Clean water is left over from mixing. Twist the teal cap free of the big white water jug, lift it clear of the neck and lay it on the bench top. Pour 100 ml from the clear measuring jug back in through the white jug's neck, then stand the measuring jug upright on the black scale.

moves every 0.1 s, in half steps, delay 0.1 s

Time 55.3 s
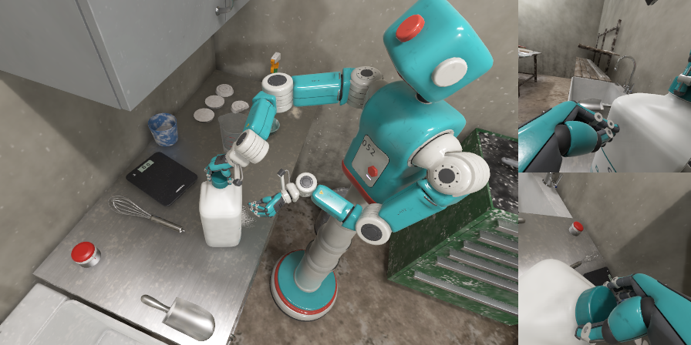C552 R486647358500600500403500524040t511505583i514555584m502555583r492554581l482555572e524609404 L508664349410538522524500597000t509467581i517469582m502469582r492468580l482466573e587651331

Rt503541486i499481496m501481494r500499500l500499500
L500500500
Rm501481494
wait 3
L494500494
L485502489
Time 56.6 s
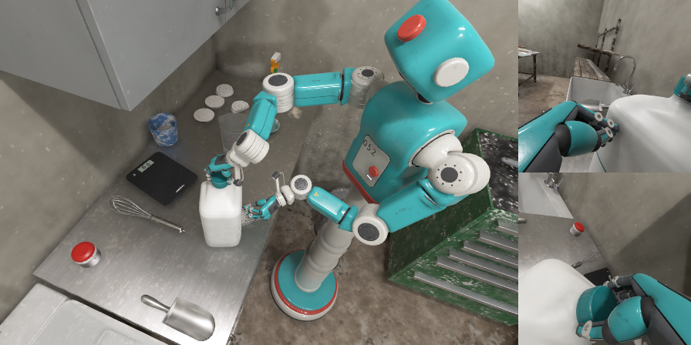C552 R486647358500600500402500519040t512505583i514554584m502555583r492553581l482554572e524609405 L504665347410538522524500597000t509467581i517468582m502469582r492468580l482466573e583648329

R500500500500476500500t501541486 L498500500e490494494
R500500500500470500500 L498498500
R500500498500466500500t497540486 L498498498
R500500496500464500500e501492518 Li500499500
R502500494500462500500t495540486i501480496 L500500496
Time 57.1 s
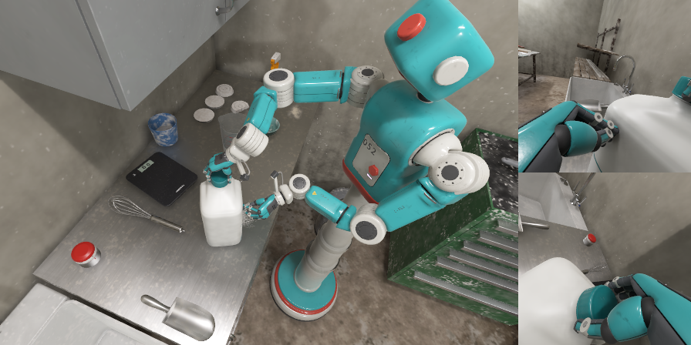C552 R486647359500600500400500493039t515506583i512555584m500554583r492553581l482554572e524608409 L503665348410538522524501597000t509468581i515471581m502469582r492468580l482466573e582648329

R504500490500460500500
R505500488500460500500t493538486i502477496m504479493r501493499
R508500490498462500500t491538486m504479493 Lt500496498i501499500m501501499
R512500491498462500500r501494499 L504498494t501489495i500501499m501502498
R516500495500464500500t490537485r501497499 L506498496t502484492i499503498m501503498
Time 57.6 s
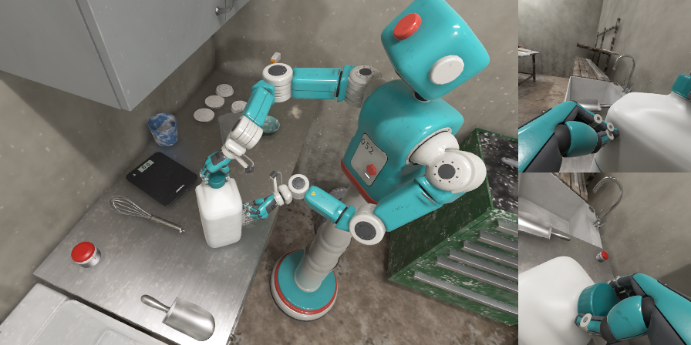C552 R484647358500600500408500462038t518510583i512559583m500557583r492553581l482554572e525608413 L503665348410538522524500597000t509469581i515473581m503470582r492468580l482466573e583648328

R516500497500468500500 L508496498t506468474i497514490m501509494r500504500l500504500
R516502495500478498500i502473495m504477493r501496499 Lt505472481i497511493m501508496
R514502495 Lt504479488i498508495m500506497
Lt503487494i500505498m501504498
L500498494t502494498i500502499m501503498
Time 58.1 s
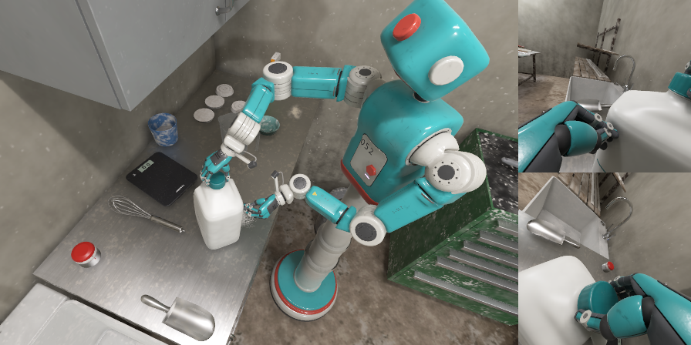C552 R485647358499600500413499451037t520511583i511560583m500557583r492553580l482554572e525607415 L504665348410538522524500597000t509465580i513474580m503469583r492472580l482470573e583648328

R512504497500494498500 Lt502497499i500501499m499502498
Lm500503498
R514504495t494527492i503480499m504484497r501497500 L502498496t502497499m500503499
Rt497506500i501496501m501496500r500499500 Lt502498499i500500501
Rt500498500i500501500m500501500r500501500l500502500 Lt501500501i501499501m500502500
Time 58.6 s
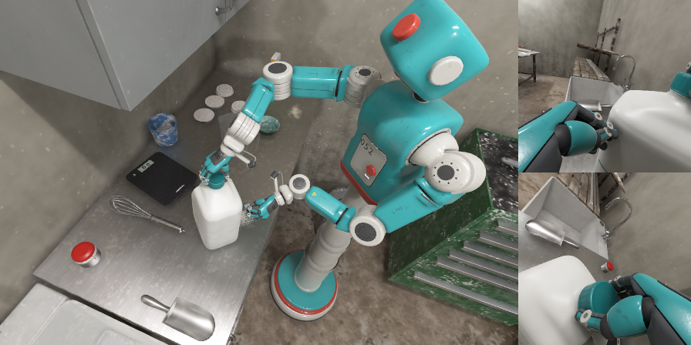C552 R484647358498600500413498450038t521512583i511561583m500558583r491554580l482554572e525607415 L503665348410538522524500597000t509465580i513474579m502468583r492472580l482470573e583648328

Rt500495499i500502500m500502500r500502500l500504500 Li501499500
Rt500490499i500503500m501504500r501505500l500504500 Lt500501501m501502499
Rt496479498i502503500m503509500r501514500l500511496 Lt499505502i501496501m500499500r500496500l500497500
Rt493483499i503502500m504508500r502513499
Rt492490499i503501500m504505500r502509499l500506498
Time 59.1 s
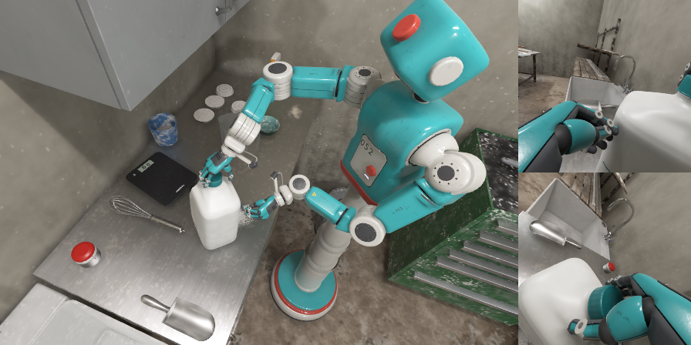C552 R486647357500600500414500449063t517494582i512571581m500572582r490571580l480565569e525608415 L503665347410538522524500597000t509465581i515470581m502468583r492469580l482468572e583648328

Rt494498499i503499500m505501500r503504499l502503498
Ri502497501m505499501r503501500l503502499
Rt498500500i502496501m503498501r503499501l503502499 Lt499504501m501501499
Rt499500500m501497501r502497501l503502499
Ri500496501m501496500r501496502 Lt498504501
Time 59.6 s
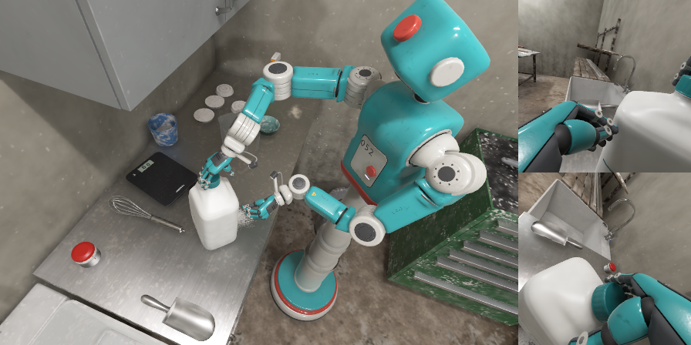C552 R486647358500600500414500448063t510492581i516571581m505574582r493576579l481570567e525608416 L503665348410538522524500597000t509465581i515469581m503468583r492468580l482467573e583648328

Ri499495501m500495500r501495502 Lt498503501i501499500
Ri498495502m500495501r500494502
Ri498494502m500495501r500494502l501499501 Li501499501
Ri498493502m499495501r500493502l500499501
Ri498492502l499499501 Lt497503501i501499501
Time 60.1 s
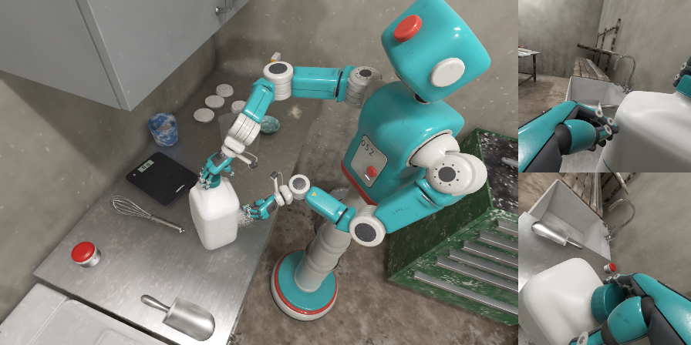C552 R486647357500600500414500448063t510492581i515567583m505571583r492572580l483570567e525608416 L503665348410538522524500597000t510465581i516469582m503468583r492468580l482467573e583648328

Rr501494501 Lt497504501
Ri499494501m499496500
Ri499494501m498497500 Lt497505501i501498501
Lt497504501i501499501
hold
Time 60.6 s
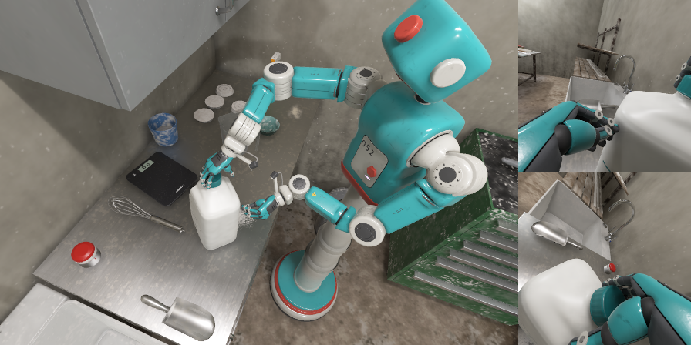C552 R486647357500600500415500448063t510492581i514564583m503569583r492569580l482569567e525608416 L503665348410538522524500597000t510465581i517469582m503468583r492468580l482467573e583648329

Rm499498501 Lt497505501i500499500
Rr500498501
hold
Rm499498500 Lt497502501i500500499
hold
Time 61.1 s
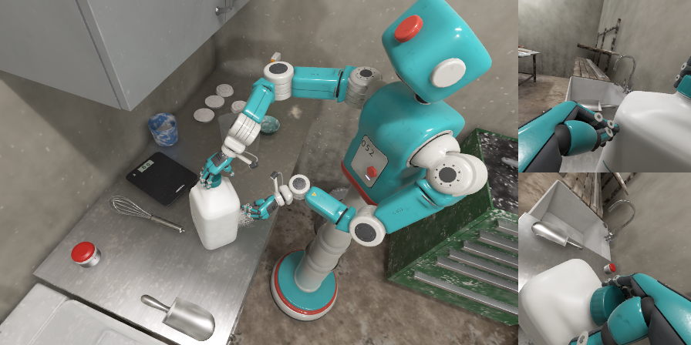C552 R486647357500600500415500448063t510492581i514564583m503569583r492570581l482569567e525608416 L503665348410538522524500597000t510467581i517469582m503469582r492468580l482467573e583648329

hold
Rm499499500 Lt497504501i500498500
Lm500499500
Rr501498500
hold
Li501499500
Ri498495500
hold
Ri499495501
Ri499495501 Li500499500
hold
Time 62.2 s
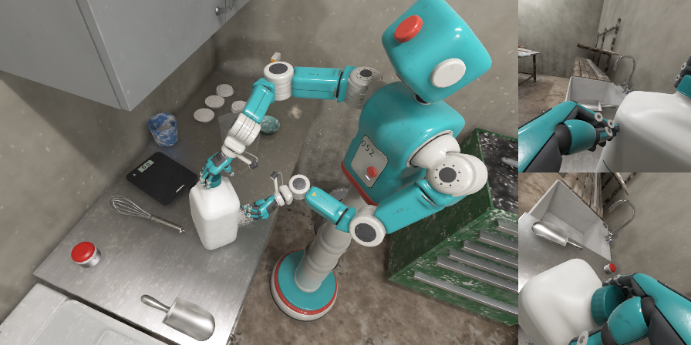C552 R486647357500600500415500448063t510492581i513564583m502570583r492570580l482569567e525608416 L503665348410538522524500597000t510467582i517468582m503468582r492468580l482467573e583648329

Li500499500
Lm499499501
Rr501498501
hold
Li500499500
Li500499500m500499500
Li500499500
hold
hold
Li500499500
Rm500498501r500497501 Li500499500
Li500499500
hold
hold
Ri500495501
hold
Rm499498500
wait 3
Ri499495501
Lt498504500
Rm500499500
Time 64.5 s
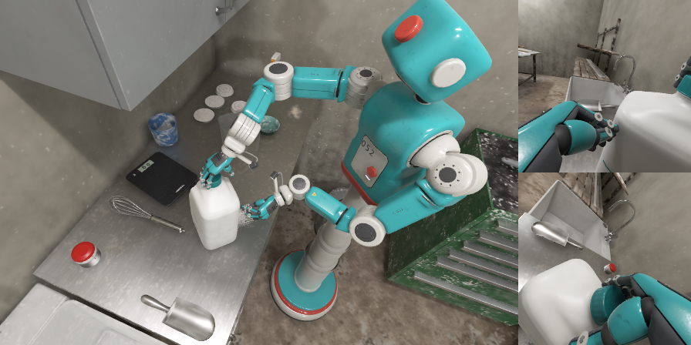C552 R486647357500600500415500448063t510492581i514564583m503570583r492570580l482569567e525608416 L503665348410538522524500597000t509467582i516468582m502468582r492468580l482467573e583648329

Rr501498500
Lt498501500i500501499m500500501
hold
Ri498495501
Lt498501501i500499500m500499500
hold
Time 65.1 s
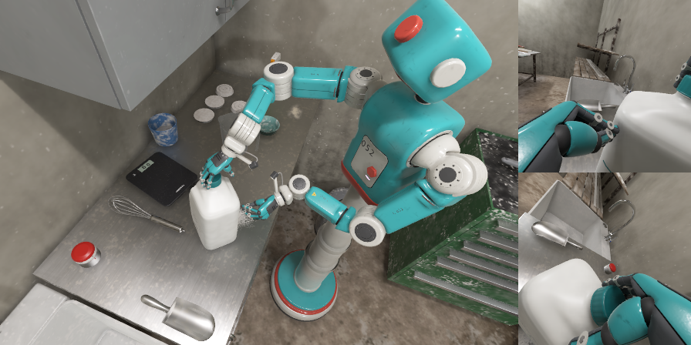C552 R486647357500600500415500448063t510492581i514565583m503570583r492570580l482569567e525608416 L503665348410538522524500597000t509468581i516470582m502469583r492468580l482467573e583648329

Lt498502500
hold
Lt498502500
Lt498501500
Rm499499499
Ri499495500r500498501
Rm499499500
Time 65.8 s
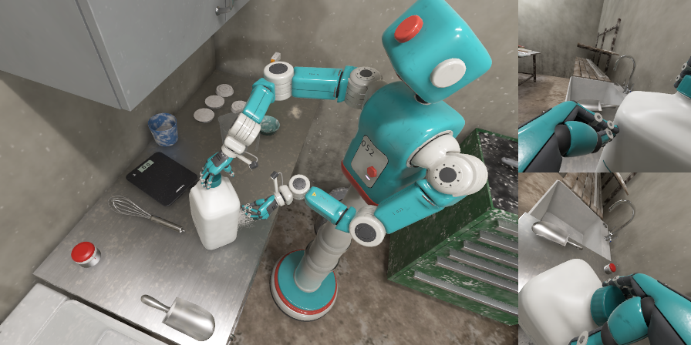C552 R486647357500600500415500448063t510492581i513564583m503570582r492570580l482569567e525608416 L503665348410538522524500597000t509468581i516469582m502468583r492468580l482467573e583648329

hold
Ri499496501
Ri499495501r501497501
hold
Ri499494501m500498501
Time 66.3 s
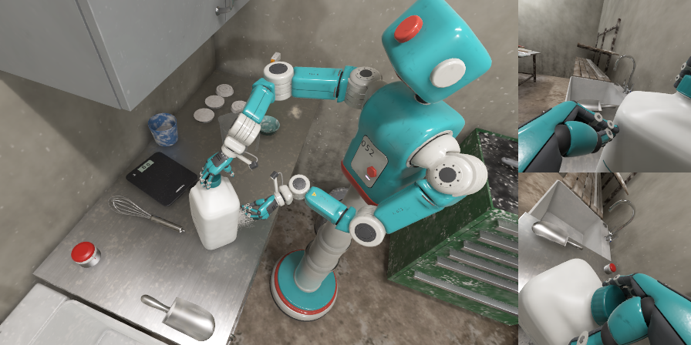C552 R486647357500600500415500448063t510492581i513564583m502570582r492571580l482569567e525608416 L503665348410538522524500597000t509468581i516469582m502468583r492468580l482467573e583648329

hold
hold
Rm500498500
Rr501497501
Li501500499
hold
hold
Li500499500
hold
Rm499498501 Li500499500
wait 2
Rr500497500
Li500499500
Li500499500
R502500504i500495501m500498500 Li500499500
R498500502500504500500
R492500502500508500500
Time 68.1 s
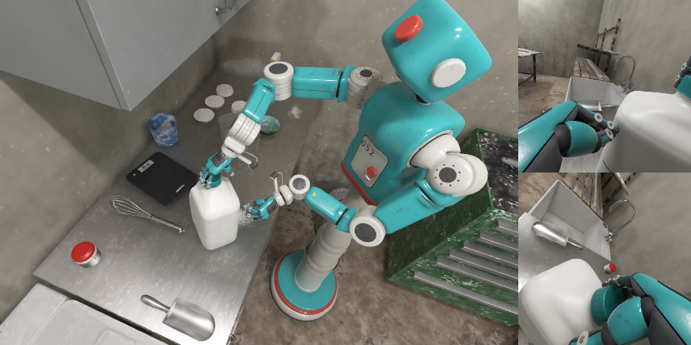C552 R485647357500600500414500448063t510492581i514564583m503570583r492570580l482569567e525608415 L503665348410538522524500597000t509468581i516470582m502468583r492468580l482467573e583648329

R488498503500514500500
R484498503500524500500i498495501r500498501
R480498503500536500500
R482498505500542500500
R484498509500542502500i496497500m499499500
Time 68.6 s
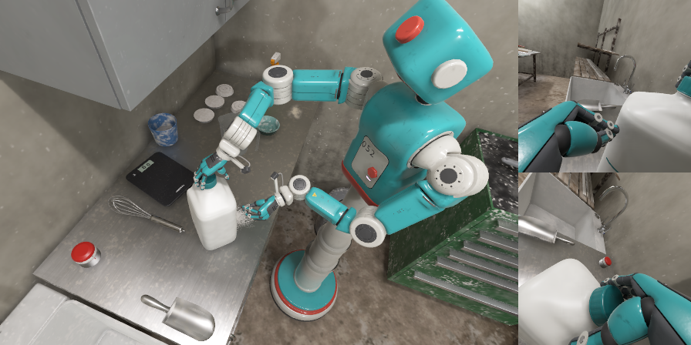C552 R481647356501600500406501467063t510492581i516561584m503569583r492569581l482569567e524608410 L504665347410538522524500597000t509468581i516470582m502468583r492468580l482467573e583648329

R486498509500538502500i496497500m500501500r500501500
R490498506500532500500i495497500r500502499e497494470
R496498504500520500500
Ri498499500m500501500
Ri499500500
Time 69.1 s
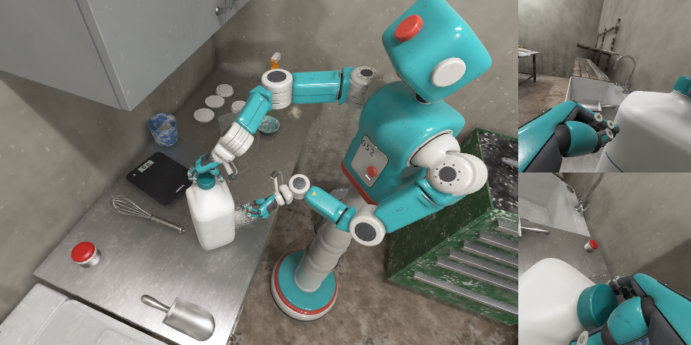C552 R478647357500600500400500492063t510492581i512560584m502569583r492570580l482569567e523607405 L503665348410538522524500597000t509468581i516469582m502468583r492468580l482467573e582648329

hold
Ri501505499
Ri503508499
hold
Ri502505499
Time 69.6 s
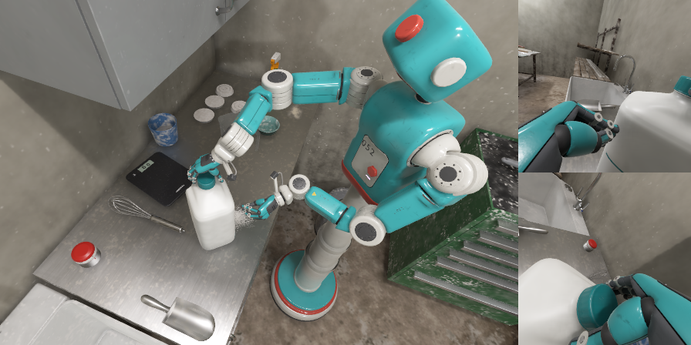C552 R478647357500600500400500493063t510492581i513567583m502570583r492570580l482569567e523607405 L503665348410538522524500597000t509468581i516469582m502468583r492468580l482467573e582648329

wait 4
Lm501500500
hold
Li500500499
hold
hold
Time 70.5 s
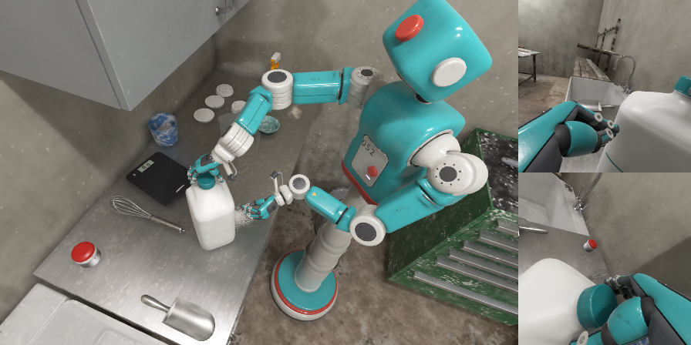C552 R478647357500600500400500493063t510492581i514570582m502570583r492570580l482569567e523607405 L503665348410538522524500597000t509468581i516470582m502469583r492468580l482467573e582648328

Lm499500500
hold
hold
Lt498501500i501499500
hold
hold
Li500499500
Li500499500
Li500499500
Li500499500
Li500499500
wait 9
R500498498 L502498508500494496500
R496498496 L499496518500488492500i500499500e475486529
L491496522500484490500e466478536
R502500500 L487496521498486492500e466476536
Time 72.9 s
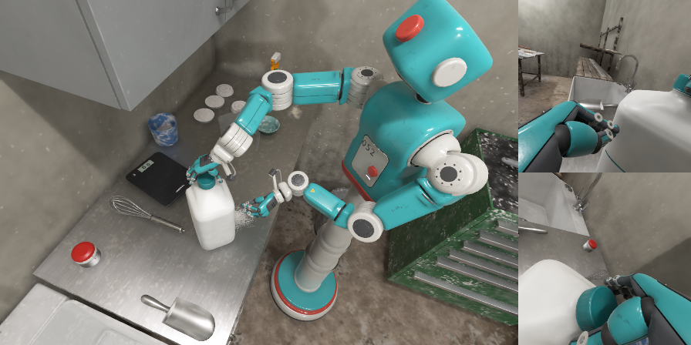C552 R477647356500600500400500493063t510492581i514570582m502570583r492570580l482569567e523607404 L503665350410541517518500598000t509468581i516470582m502469583r492468580l482467573e579646333

L489496517498488494500e469478531
L490496510500492496500m501500500e475478523
L496496504500496498500i501499500e485486513
hold
hold
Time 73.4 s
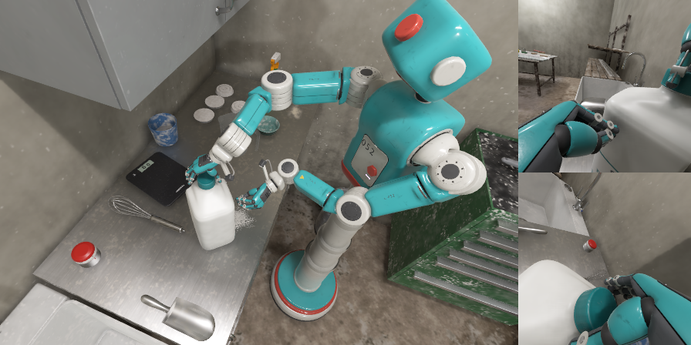C552 R476647357500600500400500493063t510492581i514570582m502570583r492570580l482569567e523607404 L499665353411545509510500599000t509468581i516470582m503469583r492468580l482467573e574642338

Li500499500
Li500499500
Rt499509501i500495501m500495500r500494500l500496502
hold
Ri500494501r500494500 Lm499500500
Rt500506500i500496500m500496500r500494500
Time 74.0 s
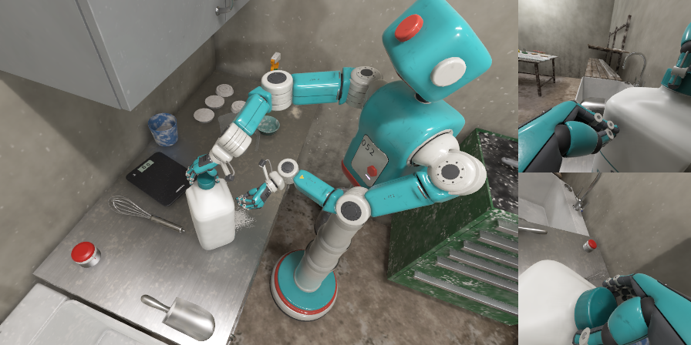C552 R476647357500600500400500493055t510499582i514564583m502565583r492564580l482565569e523607404 L499664353411545509510500599000t509468581i516470582m503469583r492468580l482467573e574642338

Rt500501500i500496500m500496500r500494500l500494503
Rt500499500i500497499m500496499r500494500l500488503 Lt498501500
Ri500497500m500495500r500494500
Ri500496500m500495500r500495500
Rt500501500i500495500m500495500r500495500l500496500 Li501499500
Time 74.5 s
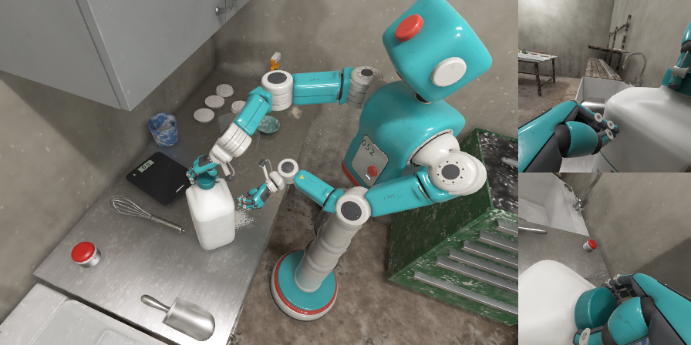C552 R476647356500600500400500493050t510498582i514558583m503558583r492555580l482553572e523607404 L499664353411545509510500599000t509468581i516470582m502469583r492468580l482467573e574642338

Rm500495500r500495500l500496500
Ri500495500m500495500r499495500l500496500
Ri500495500m500495500r499495500l500496500 Li500499500
Ri500495500m500499500r500495500l500496500 Li500499500
Rt500511501m500498500r500499500l500501500 Li500499500
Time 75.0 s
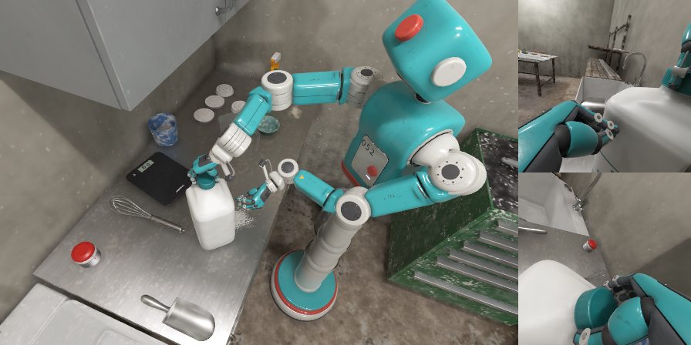C552 R476647356500600500400500493044t510499582i514552583m503553583r491548580l481547572e523607404 L499665353411545509510500599000t509468581i516470582m502469583r492468580l482467573e574642338

Rt502530496i499488497m500494498r501497500 Lm501500500
Rt504545487i499480494m500488497r501495499
Rt504547483i499476493m501486496r501493498
Rt504546482i499475492m501485496l500498500
hold
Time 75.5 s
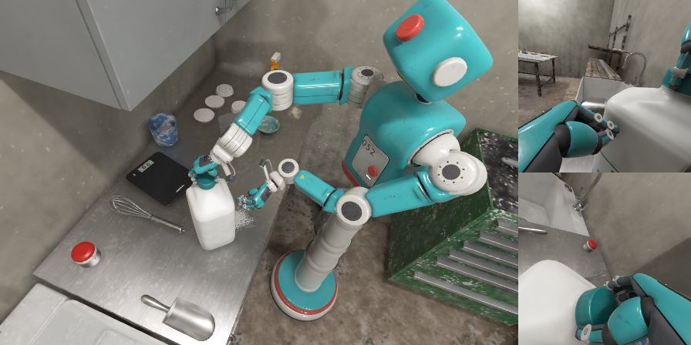C552 R477647356500600500400500492040t510502582i512552583m503553583r492548580l481549572e523607404 L499664353411545509510500599000t509469581i516470582m503469583r492468580l482467573e574642338

hold
hold
L498500498
L494500498t498501499
R500498504500498500500 L494500498m499500500e488490495
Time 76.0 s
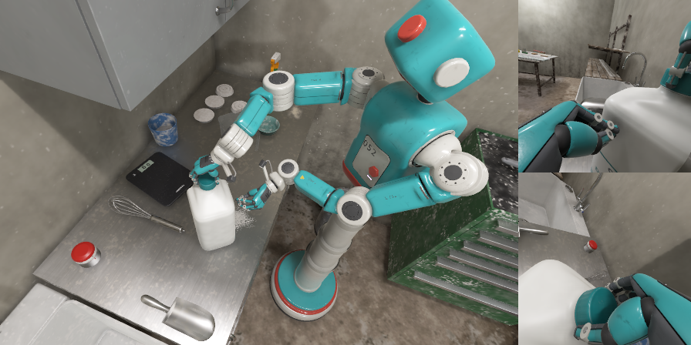C552 R477647356500600500400500492040t513502582i510552582m502552583r492547580l481548572e523607404 L499665353411545509510500599000t509469581i516470582m503469583r492468580l482467573e573642339

R500498506500494500500t500546481i503474491 L496498498t499500499i500500499e488488493
R500498508500488500500 L496498498t499498499e490490494
R502500508500484500500 L496498500e490492498
R504500508500480500500t496546482r500495499 L496500500e490492498
R502500510500478500500 L494498500m501500500e490490498
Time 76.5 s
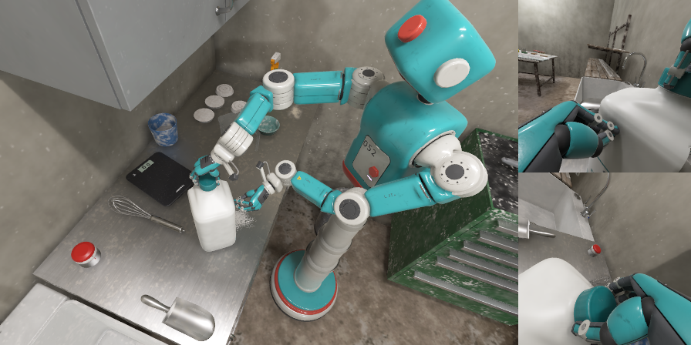C552 R478647355500600500402500480039t517503582i510552582m502552583r491546580l481548572e523607406 L497664352411545509510500599000t509468580i516471581m502469582r492468580l482467573e571639337

R502500510500474500500t493545482 L494498500i501499500e490492498
R502500508500472500500t491545481i503473490r501495499 L492500500e490490500
R500500508500470500500 L490500500t499498499e490490500
R500500508500470500500i503470489m502484494r501496499 L488498501t501483491i500504497m500505497e490490500
R504498506500470500500 L492498498t505469479i500510493m501508495e492490498
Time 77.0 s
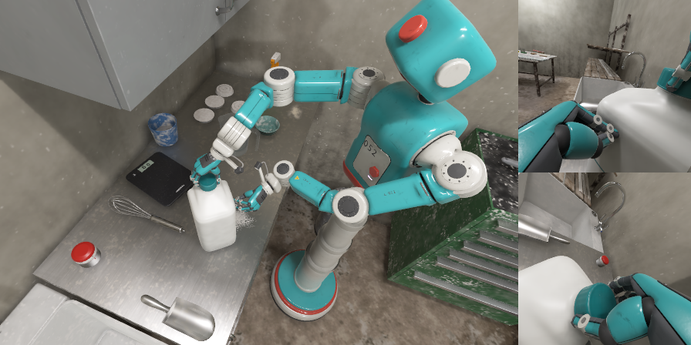C552 R478647356500600500409500458037t522507581i511555582m501553583r491545580l481548572e524607409 L496664352411546509510500599000t507470580i513475580m502469582r492468580l482467573e569638337

R506498502500468500500t487540482i502468489m503483494r501497499 L494498494t508464470i500515488m502510493e492490500
R506498502500468500500 Lt509465471i500513490e492490500
R508498502500468500500t484537483m503482494
R510498500502468500500 L496498492i499512491
R510498500502466498500t482535483i502464488r501498500 Lt509471473m502513492
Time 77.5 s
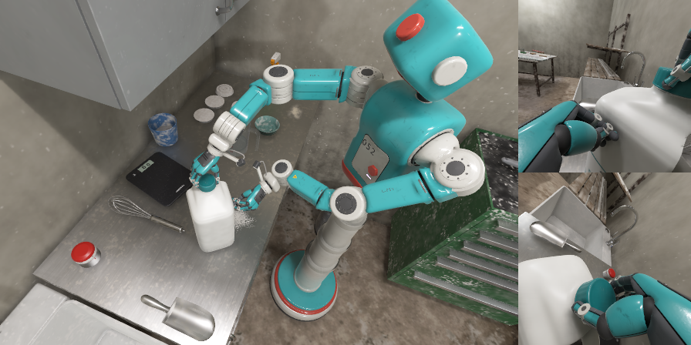C552 R478647357499600500423499437032t529514580i510559582m499554583r491544580l481548572e524607411 L495664352411546509510500599000t508461578i513476578m502467583r492468580l482467573e568637336

R512498499500466498500t482534484m504481493 L500498492t509472474
R514498499500468498500 Lt509473476
R516498499500478498500m505480493r501498499 L504498494
Lt509476477
Rt483534483r502494498
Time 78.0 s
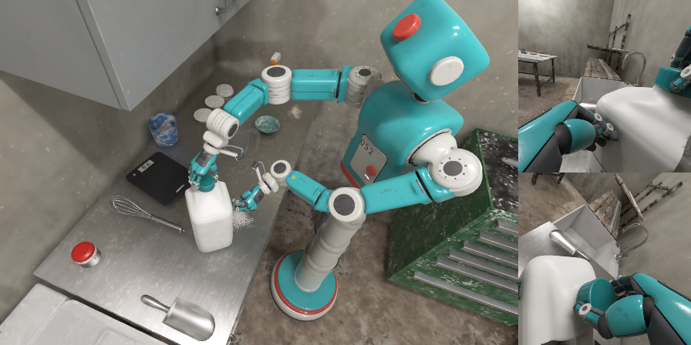C552 R477647357499600499436499423036t523512581i513560582m501557583r491548580l481548572e524608411 L495665351411546509510500600000t508456576i513477578m502467583r492468580l482467573e568637336

R514500501t487536482i500464489m503479494r502493498 Lt504499500i500499501m501506498
Rt495533488i499474495m501484497r501494499 L506496500t508479479i499512491m502511493
Rt502513499i498492500m499494500r500496500 L514496507t508480480i498514489
Rt508502500i497504500m499501500r499499500l500501500 L522498511t502515507i501494503m500495503
Rt508499500i498505500m499502500r499501500l500504500 L518498509t506489490i500506496m500503498
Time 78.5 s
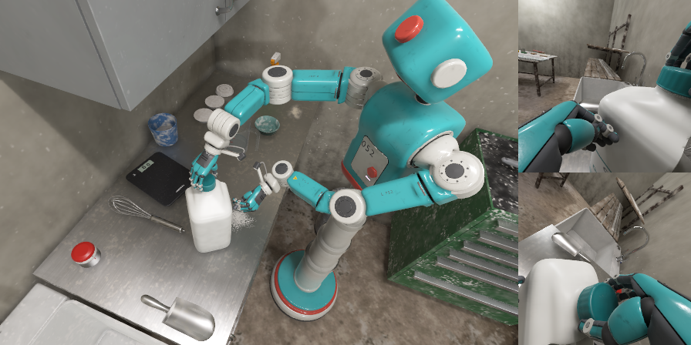C552 R478647356500600499437499422042t515508582i515560582m503560583r491553581l481548572e524608412 L497665352411545509510500600000t508453574i513477578m503473580r492468580l482467573e569638336

Rt505496499i499505500m499503500r500503500l500506500 Lt504496496i500502499m500501499
Rt499482499i499507500m499509500r501514499l500515498 Lt502504501i501500500m499499501
Rt494483499m499508500r501518498l500516496 Lt501514505i502492504m499497502
Rt493489499i500501500m500506500r502516498 Lt501514505m499497502
Rt494497499r501507499l500506497 Lt500516506i502493503m499496502
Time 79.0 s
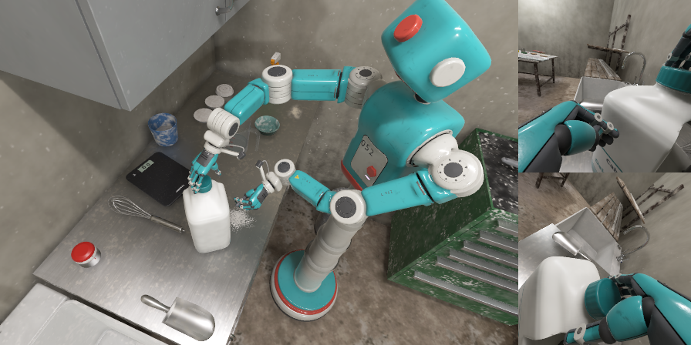C552 R478647357500600500437500422063t514492581i514577579m502573583r492573579l481565570e524608412 L497665353411545509510500599000t509456573i514472581m503473580r492468580l482467573e569638336

Rt496500500i500492503m501499500r500498501 L508496498t500512505i501496502m499496502
Ri500490504m501497500r500495501 L508496498i501498501
Ri500489504 Lt499510505
Ri500489504
Ri499489504 Lt498510506i501498501m499496502
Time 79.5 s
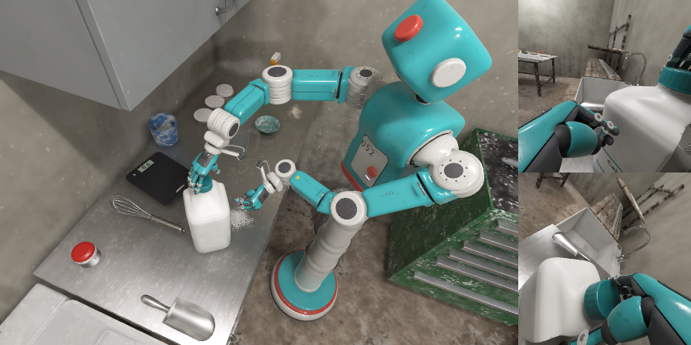C552 R478647356500600500437500422063t511492581i515574580m503570583r492570580l481568568e524608412 L498664352411545509510500600000t509457573i515471582m503474580r492468580l482467573e569638335

Ri499489503 L504498500i502498501
Ri499489503
R500502498502502500500i499489503 L520498497500504500500i502496502m499493503r500498501l499497500
R489500484502508500500i499489503 L546496492500510500500t497525509i502486504m499484505r499489502l497489502
R487498481500522500500i499489503 L567494477500516500500t496538508i503475503m499471504r499478501l499480501
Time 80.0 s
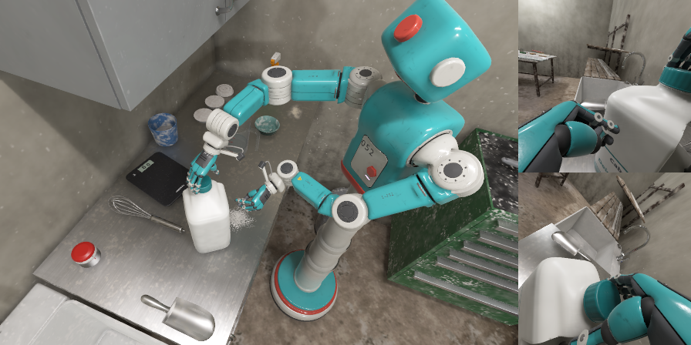C552 R477647355500600500435500424063t510492581i514566583m503570583r492570580l481568568e524608409 L502664352412545512514500599000t509460575i517468583m502470581r492464581l481463573e572641330

R493498486500540502500i499494501 L580488452500520502500t497540505i501471502m498471502r500477499l501478499
R500498492500556502500i500504499 L577480431502522502500t499526500m501484499l502483497e571516397
R504498496500566500500i501508498 L568474417502520502500t501511499i499487498m501491498r501490498e586508404
R504500500500574500500i501508498 L558466411502518504500i498494498l501495498e584490410
R502498502500578500500 L552456412502518506500t502501501i498497499
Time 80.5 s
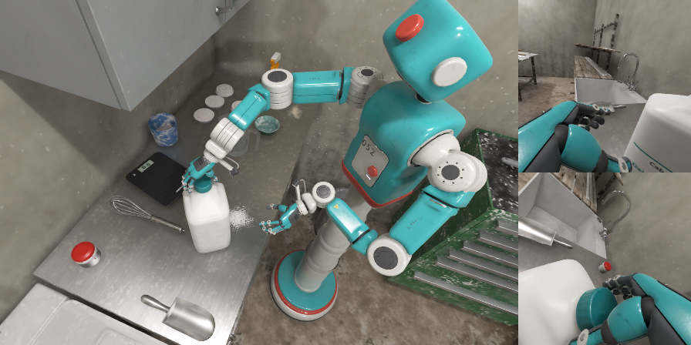C552 R475647353500600500406500467063t510492581i514568582m503570583r492570580l481568568e523607404 L520659334415544529532499595050t507500581i517439585m502441582r492440580l482439571e592644304

R502498502500578500500 L546444414500516506500
R502498502500578500500 L539434420502514506500i499498499
R502498502498578502500 L529424429504514508500t501499500i499497499
R504498504498574502500 L521414435502512508500i499497499
R504500506500564500500 L515408441502510508500t501499500i499498498e536414454
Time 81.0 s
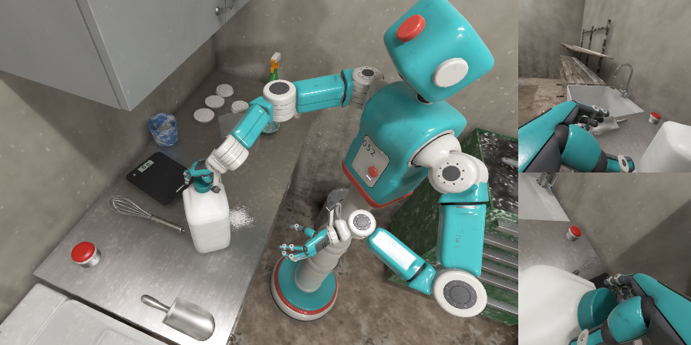C552 R475647353500600500408500538063t510492581i514569582m503570583r492570580l481568568e524607390 L529640313417538541545499589050t509499582i514440585m502440582r492439580l482439571e609626284

R504500506500552500500 L510406448504510508500e533416467
R504498506500536500500 L506406450504510508500e535424478
R504498506500520500500 L506406452504508508500i500500499
R504498506500510500500 L506410456504508508500m500499501
L506422460504508508500
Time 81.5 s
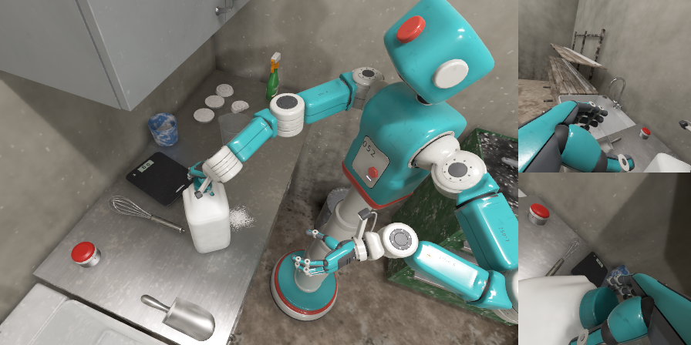C552 R474647353500600500423500564063t510492581i514569582m503570583r492570580l481568568e528607379 L531615299419530550553499585050t510499582i514439583m502439582r492439580l482439571e619606279

L505436468502506508500
L505450478502504506500
L503468488
hold
L502498502
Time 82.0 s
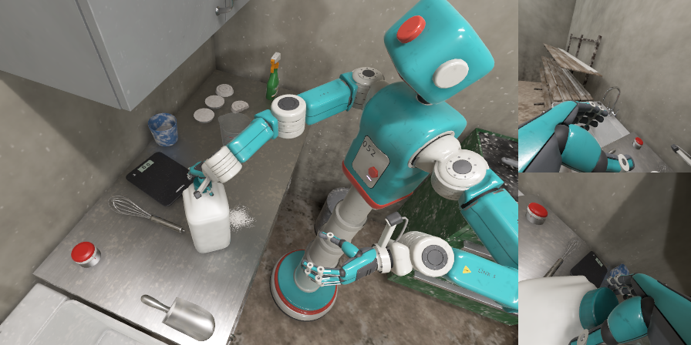C552 R474647353500600500423500564063t510492581i514569582m503570583r492570580l481568568e528607378 L532603293420526553555500583050t510499582i514439583m502439583r492439580l482439571e622601279

L502500504
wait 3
L500502508
L498502510
L500502510
hold
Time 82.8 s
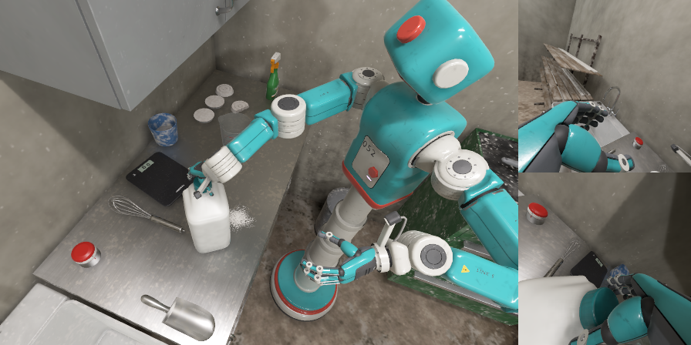C552 R474647353500600500423500564063t510492581i514569582m503570583r492570580l481568568e528607378 L531604294420526553555500583050t510499582i514439583m502439583r492439580l482439571e621602279

L502500504
hold
Rt499503501i500498501m500497500r500497500l501498501
Rt499508501i500492501m500495500r500494500l501496502
Rt500507501m500495500
Rt500505500m500495500r500494500l500496502
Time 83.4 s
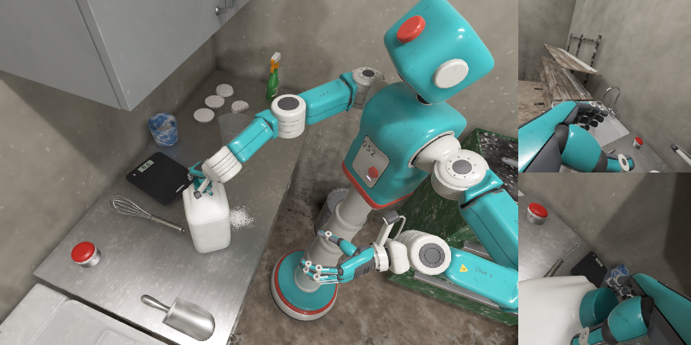C552 R474647353500600500423500564056t510498582i514562583m503566583r492565580l482565570e528607378 L531604294420526553555500583050t510499582i514439583m502439583r492439580l482439571e621602279

Rt500503500i500496500m500495500r500494500l500496502
Rt500504500i500496500m500495500r500494500l500496502
Rt500504500i500496500m500495500r500495500l500496501
Rt500504500i500496500m500495500r500495500l500495501
Rt500504500i500496500m500495500r500495500l500494500
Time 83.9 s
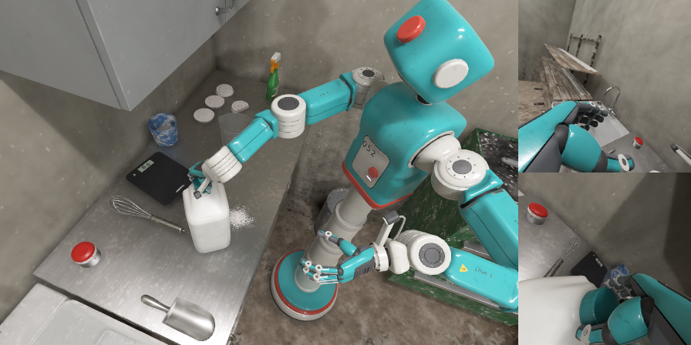C552 R474647353500600500423500564044t510504582i514556583m503558583r492556580l482557572e528607378 L531604294420526553555500583050t510499582i514439583m502439583r492439580l482439571e621602279

Rt500504500i500496500m499500500r500495500l500495500
Rt500502500i500499500m500499500r500499500
R508498506t500508500i500497500m500498500
Rt500514499i500494500m500496500r500499500
Rt500515498i499493499r500498500
Ri499491499m500494499r500497500l500499500
Rt500514498m500493499l500498500
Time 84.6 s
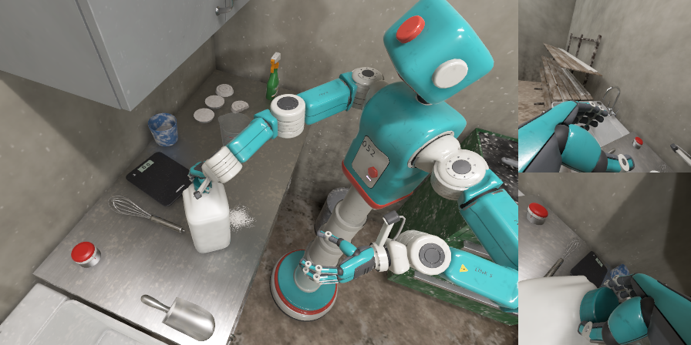C552 R474647353500600500423500564040t510506582i514555583m503558583r492556580l482552572e528607379 L531604294420526553555500583050t510499582i514439583m502439583r492439580l482439571e621602279

hold
Rt499510499i500493499m500494499
Rt499509499m500495499
Ri500494500
R508498506500492500500t499510499m500496500
R508498506500482500500
R506498506498472500500
R506498506498462500500e486496541
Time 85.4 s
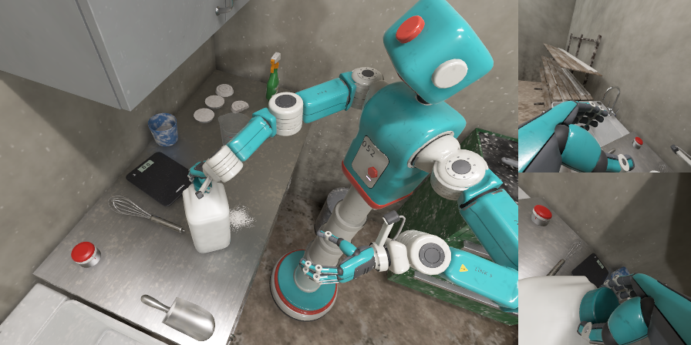C552 R474647353500600501418500557041t511506582i514555583m502558583r492555580l482551572e526607384 L531604294420526553555500583050t510499582i514439583m502439583r492439580l482439571e622602279

R506498506500452500500
R506498506500444500500t496511499m500495499
R506498504500442500500t496512499i499493499r501498500
R504498504500442500500t496514498i499492499
R504498506500440500500t496515498i499491499m501494499
